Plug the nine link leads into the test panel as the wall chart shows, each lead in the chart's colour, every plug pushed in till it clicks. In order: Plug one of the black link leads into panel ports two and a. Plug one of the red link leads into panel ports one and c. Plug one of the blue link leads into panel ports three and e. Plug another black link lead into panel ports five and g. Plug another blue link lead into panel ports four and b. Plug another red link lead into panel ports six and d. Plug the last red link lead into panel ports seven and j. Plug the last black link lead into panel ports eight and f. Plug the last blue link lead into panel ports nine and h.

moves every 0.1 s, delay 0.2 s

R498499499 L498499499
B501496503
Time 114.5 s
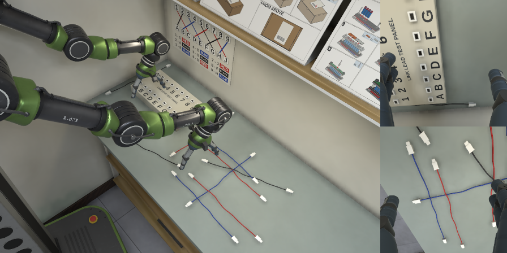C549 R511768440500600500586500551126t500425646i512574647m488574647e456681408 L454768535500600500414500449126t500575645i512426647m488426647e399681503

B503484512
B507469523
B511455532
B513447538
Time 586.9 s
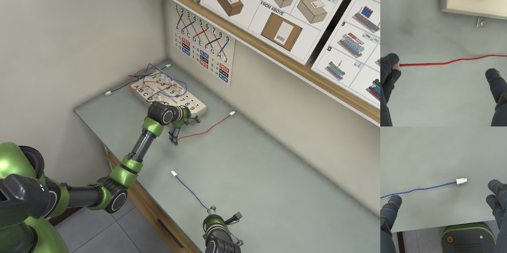C549 R532769372530584544555522420123t500429646i512569646m488569647e483782283 L498779487518596519573474563123t500571646i512430646m488430646e431766400

L511418502515505494500m500502500
L514419493516508496500i500499500m500503500
L517420486516510498500i500501500
L521424476516512499500
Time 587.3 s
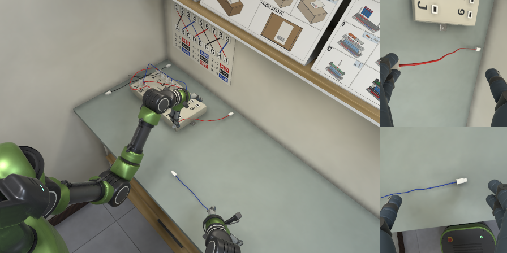C549 R532769372530584544555522420123t500429646i512569646m488569647e483782283 L500753491527590535571457556124t500571646i512430646m488430647e434762405

L524428468516514501500
L527434459517517502500
L528440452517518504500
L530447444516520505500i500498500
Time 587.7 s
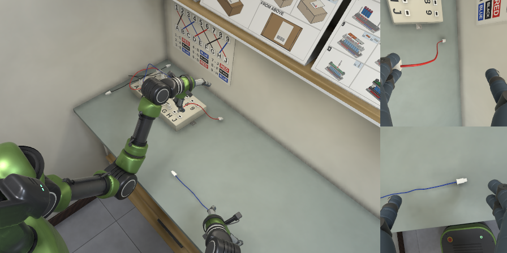C549 R532769372530584544555522420123t500429646i512569646m488569647e483782283 L507728486533582547576447538122t500571646i512431647m488431647e441757408

L531454438516521506500
L531461433516522506500
L531468430516523507500i500499499
L531475427515524507500
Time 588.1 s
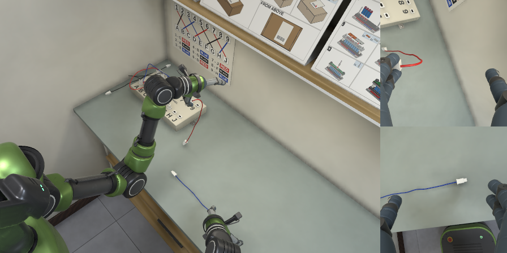C549 R532769372530584544555522420123t500429646i512569646m488569647e483782283 L517710469540574554584447511123t500571646i512431647m488431647e450752406

L531481425515524508500
L530487424514525509500i500498499
L530491423514525509500
L529496423513526510500
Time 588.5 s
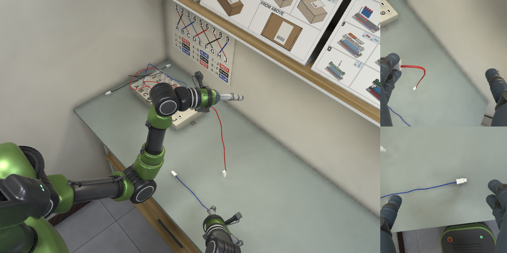C549 R532769372530584544555522420123t500429646i512569646m488569647e483782283 L528700446548568555587455479122t500571646i512431647m488431647e459749399

L529500423513526510500m500501501
L530505424512526511500
L531509424511526512500
L532514426510526514500
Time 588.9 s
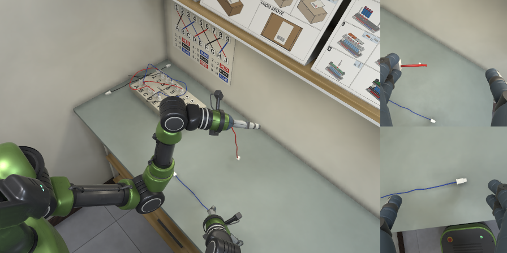C549 R532769372530584544555522420123t500429646i512569646m488569647e483782283 L538699421556566550581470449123t500571646i512431646m488431647e467748389

L534518428509526516500m500501500
L538523433506524518500
L541527439504521519500i500499500
L539527451501515518500
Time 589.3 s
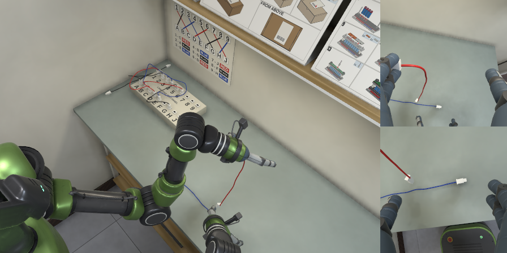C549 R532769372530584544555522420123t500429646i512569646m488569647e483782283 L549703397559569542565490425123t500571646i512431646m488431647e473746378

L534524465499510516500
L522515480498505511500
R499499500
L502502497
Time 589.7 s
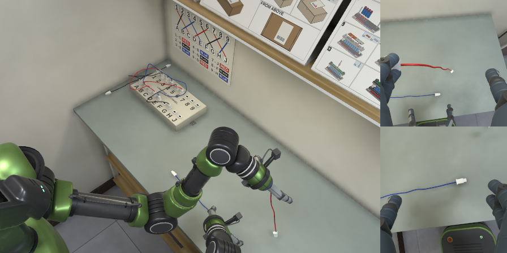C549 R532769372530584544555522420123t500429646i512569646m488569647e483782283 L562712380551580533550504414123t500571646i512431647m488431647e480739369

Lm500502500
Li500499500
hold
hold
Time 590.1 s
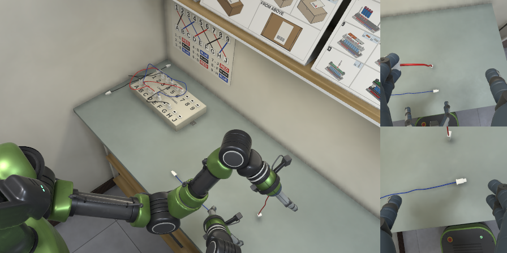C549 R532769372530584544555522420123t500429646i512569646m488569647e483782283 L565714377547583531548505412123t500571646i512431647m488431647e481737368

L498499501
L497499502
Lm500501501
hold
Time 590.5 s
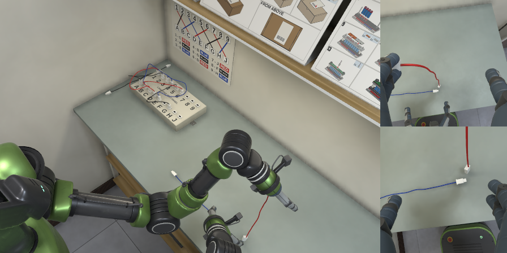C549 R532769372530584544555523420123t500429646i512569646m488569647e483782283 L565714377547583531548505412122t500571646i512431647m488431646e481737368

hold
hold
hold
Lm500501500 B501504500
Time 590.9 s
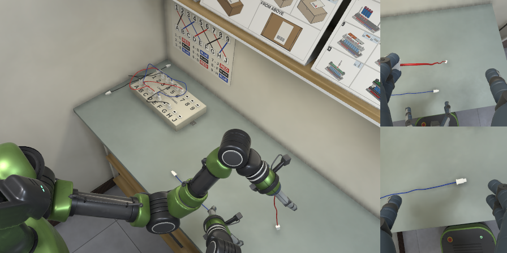C549 R532769372530584544555523420123t500429646i512569646m488569647e483782283 L565714378547583531548505412123t500571646i512431647m488431647e481737368

B503510501
B504512501
hold
hold
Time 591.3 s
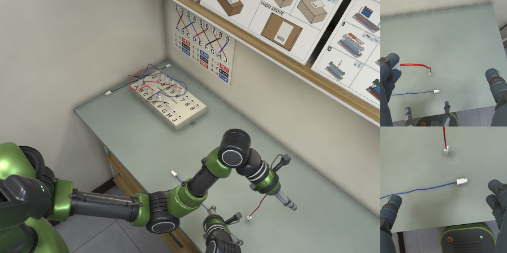C549 R532769373530584545555523420123t500429646i512569646m488569647e482782284 L565714378547583531548506413123t500571646i512431647m488431647e480737370

hold
hold
Li500499499
hold
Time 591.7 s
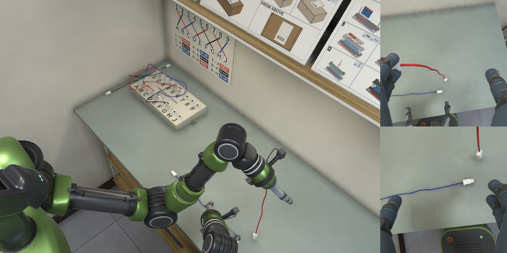C549 R530769376530584544555522420123t500429646i512569646m488569647e481782286 L563714382547583531548505413123t500571646i512431647m488431647e480737372

L498500503
hold
hold
hold
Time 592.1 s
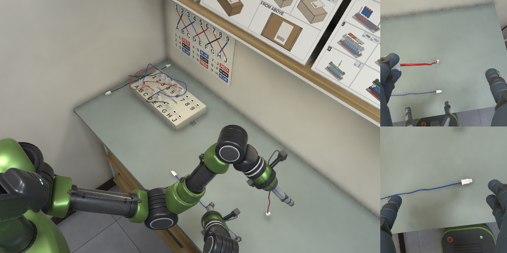C549 R531769376530584544555522420123t500429646i512569646m488569647e481782286 L563714381547583531548505413123t500571646i512431646m488431647e480737372

Li500498500
L497506501500500501500
L494520504501501503500
L490537509501501506500
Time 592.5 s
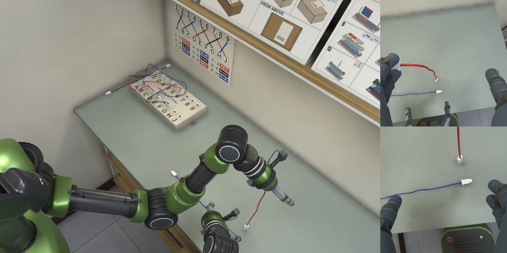C549 R531769376530584544555523420123t500429646i512569646m488569647e481782286 L563714381547583531548505413123t500571646i512431646m488431647e480737372

L486554516501502508500
L483563524500503510500
L480567530500504510500
L478566535500504510500
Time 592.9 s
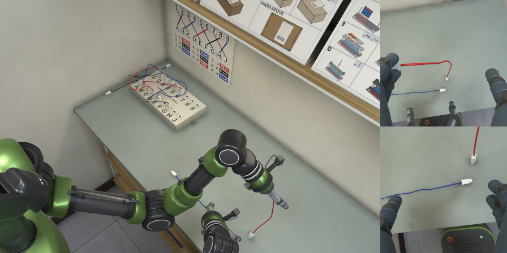C549 R531769376530584544555523420123t500429646i512569646m488569647e481782286 L561724384543585531547509412123t500571646i512430647m488431646e476743372

L476564539499504509500i500500499
L475560543498504509500
L473556548498503508500
R499499501 L472552552497503507500
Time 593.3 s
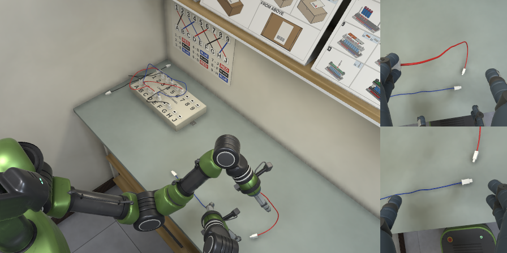C549 R531769376530584544555523420123t500429646i512569646m488569647e481782286 L555746394535589529542513410123t500571646i512430647m488431647e467752377

R499499502 L471549555497502507500i500499500
R501499507500499501500 L470545558496501506500m500501501
R503499515499499502500 L469541560495500506500
R505499523499498503500 L468537562494499505500
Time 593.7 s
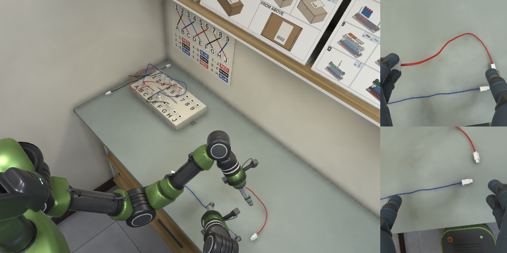C549 R531769376530584544555523420123t500429646i512569646m488569647e481782286 L546764410528593525537514408123t500571646i512431646m488431647e458758384

R506499528498498503500 L468534564493497505500
R507498530498498504500 L468530566492496505500i500499500m500501500
R507497531497499504500 L468527568491495505500
R507497531497499504500 L469522568490495506500
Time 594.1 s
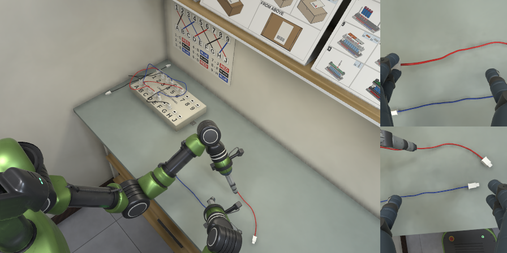C549 R532769382527586544556523420123t500429646i512569646m488569647e485781292 L536777430522596519537510408123t500571646i512431646m488431647e452759393

R508497530497499504500 L469519568488494508500i500499500
R508497529497499505500 L469513564486493509500
R507497527497499505500 L468507559485492510500
R509498533495500507500 L472502546487493508500m500501500
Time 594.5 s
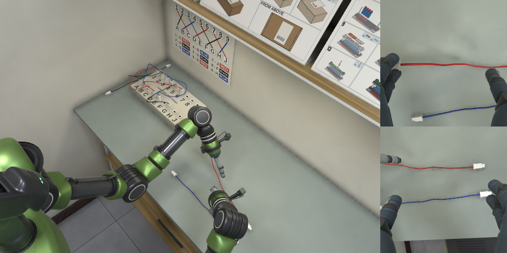C549 R534769393522588541556523420123t500429646i512569646m488569647e492778301 L526786452514599509542502409123t500571646i512431647m488431647e450754406

R513499546492500510500 L480499528
R517501555488500514500 L489499512496498502500
R518504556484501516500
R515508546483501516500
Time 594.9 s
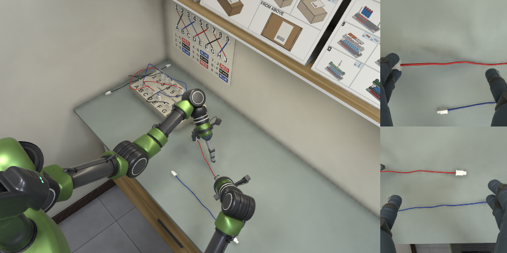C549 R537769404515592536555522419123t500429646i512569646m488569647e498772312 L516788469505600494549492413123t500571646i512431647m488431647e450740420

R510511531484502514500
R506511517488502511500
R502507507
hold
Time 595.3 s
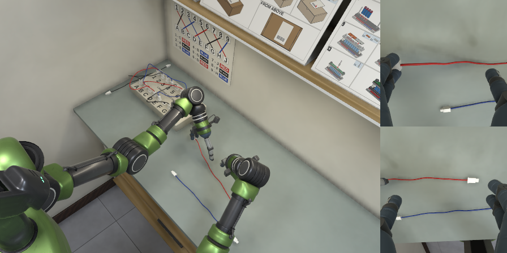C549 R542771420498598518550516415123t500429646i512569646m488569647e509758330 L515788470505600493549491413123t500571646i512431647m488431647e450739421

hold
hold
hold
hold
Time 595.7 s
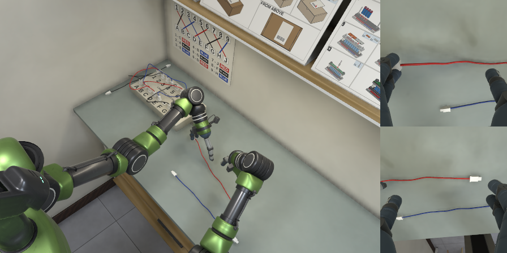C549 R543773422493599512548514414123t500429646i512569646m488569647e511754333 L515788470505600493549492413123t500571646i512431647m488431647e450739421

hold
R500499498 L500498497
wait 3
Lm500500499
Lm500500499
Lm500501500
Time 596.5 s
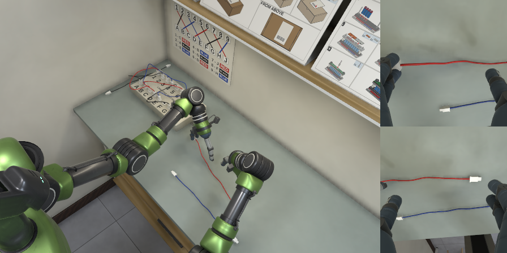C549 R543773422493599512548514414123t500429646i512569646m488569647e511754333 L515788469505600493549492413123t500571646i512431647m488431647e450739421

Lm500500501
hold
R498505498 L500499496
R495513498501501499500 L502500494
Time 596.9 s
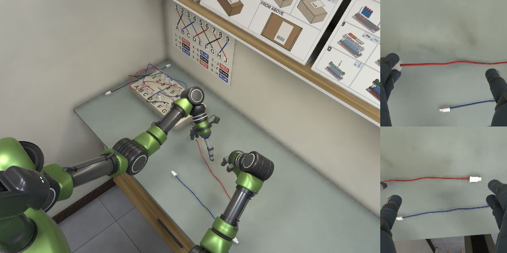C549 R543773422493599512548514414123t500429646i512569646m488569647e511754333 L515788469505600493549492413123t500571646i512431647m488431646e450739421

R493527497502502499500 L503500490
R492538496503503498500 L505500487m500501500
R494541496501503499500 L504500487
R496537497499502501500 L504500490i500500499
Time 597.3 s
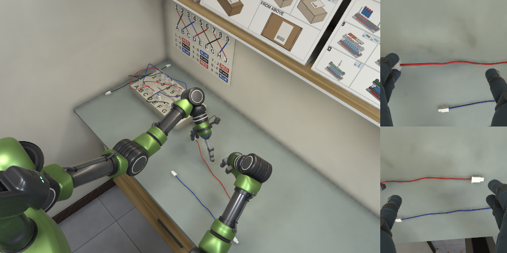C549 R542777421494599513548514413123t500429646i512569646m488569647e509756331 L516788468505600493549492413123t500571646i512430647m488430647e450740420

R498525498 L502500494m500501500
R498514499
R499505499
L499499498i500499500
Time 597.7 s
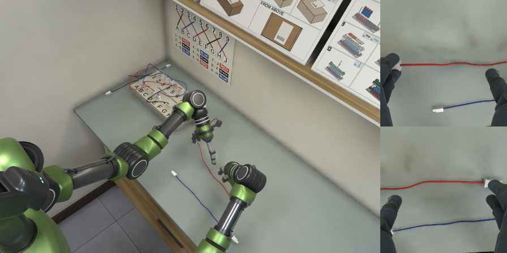C549 R540789421494599513545514412123t500429646i512569646m488569647e506760328 L517788465505600493549492413123t500571646i512431646m488431647e450742418

hold
hold
hold
R500488497501500499500
